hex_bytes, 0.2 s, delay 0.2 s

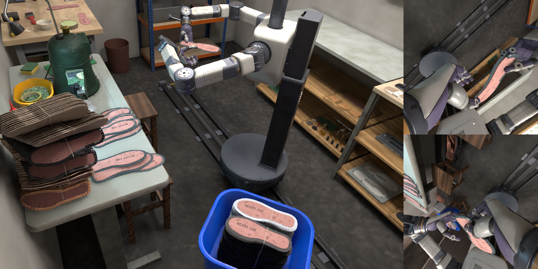R -43 785 1734, 22 -2 -97, -13 99 -5, 0, tips 16 37 125, 22 51 126, 5 50 125, -13 48 121, -28 49 109. L 8 795 1642, 85 -7 53, 3 -98 -17, 47, tips 15 -16 124, 21 -78 126, 4 -78 125, -12 -78 121, -28 -80 109. Base. Camera 1706, 4 65 76, 100 -6 0

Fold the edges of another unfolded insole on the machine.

7F47FC77C7C09C57F3FFF8008008008008008008008008008008008008008008008627E47868A4A2E85C820800800800800800800800800800800800800800800800800800800
